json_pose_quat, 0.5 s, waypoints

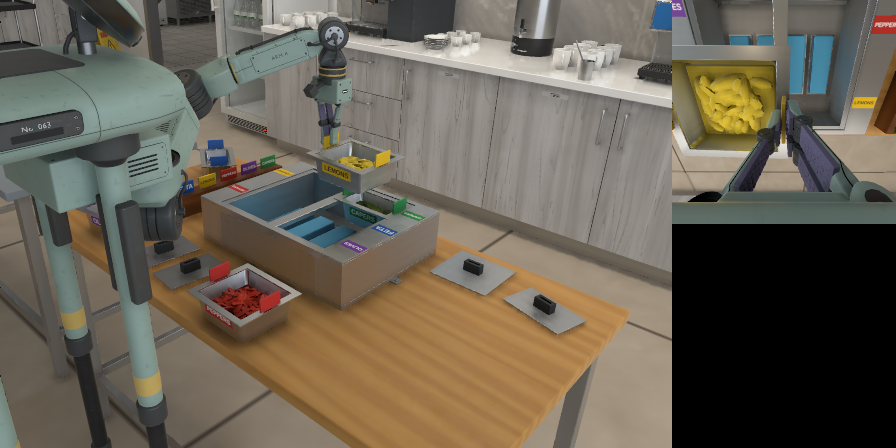R 752 29 280, 0 0 -100, 0 100 0, 5. Base. Camera -293 -947 750, 66 60 -44, 68 -73 2
{"arm": {"position": [0.752, 0.029, 0.280], "rotation": [0.001, 0.001, -1.000, 0.001], "gripper": 0.005}, "base": [0.000, 0.000, 0.000]}

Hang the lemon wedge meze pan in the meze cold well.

{"arm": {"position": [0.780, 0.189, 0.252], "rotation": [-0.001, 0.001, -1.000, 0.010], "gripper": 0.000}}
